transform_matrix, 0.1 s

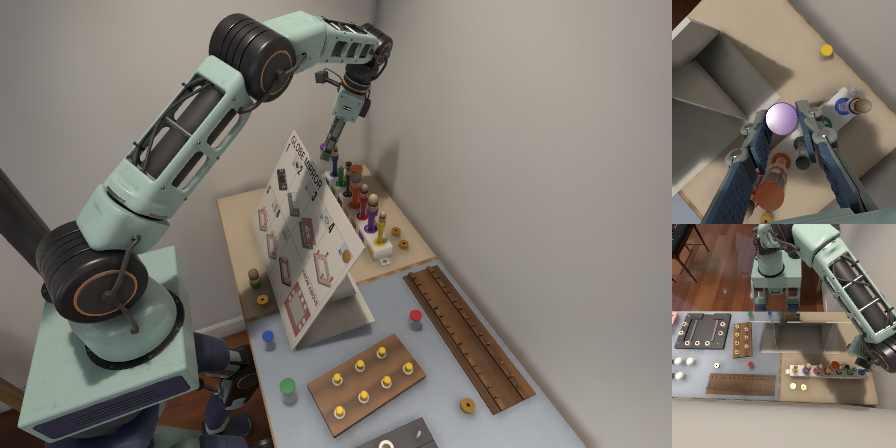R 504 365 195, -31 18 -93, 47 88 1, 30. Base. Camera 226 -401 714, 26 67 -70, 93 -37 0
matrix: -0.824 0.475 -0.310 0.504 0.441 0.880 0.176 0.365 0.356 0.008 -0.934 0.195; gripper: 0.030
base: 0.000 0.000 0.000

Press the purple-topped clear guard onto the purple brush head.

matrix: -0.733 0.621 -0.279 0.516 0.580 0.784 0.221 0.320 0.356 0.000 -0.934 0.221; gripper: 0.018
